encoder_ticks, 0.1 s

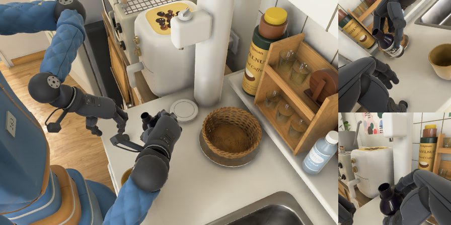R joints 29 45 -13 115 85 -65 20, 478 -182 1047, -13 66 -74, 90 38 19, 40, tips 17 17 123, 26 74 125, 6 74 124, -14 43 56. L joints 90 -4 -91 112 -130 102 -76, 365 -115 1011, 0 1 -100, -99 15 0, 42, tips 16 -17 123, 26 -76 124, 6 -76 124, -13 -40 66. Torso joints 382. Camera 378 -612 1673, 20 58 -79, 92 -38 -5
2377,2564,1897,3356,3011,1311,2277,40,17,17,123,26,74,125,6,74,124,-14,43,56,3075,1999,1015,3325,570,3207,1178,42,16,-17,123,26,-76,124,6,-76,124,-13,-40,66,382

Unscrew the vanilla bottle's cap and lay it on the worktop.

2262,2627,2008,3384,3060,1360,2146,25,20,49,115,25,58,121,6,58,119,-13,43,56,3130,1996,1029,3333,618,3140,1120,42,17,-17,123,26,-76,124,6,-76,124,-13,-40,66,384
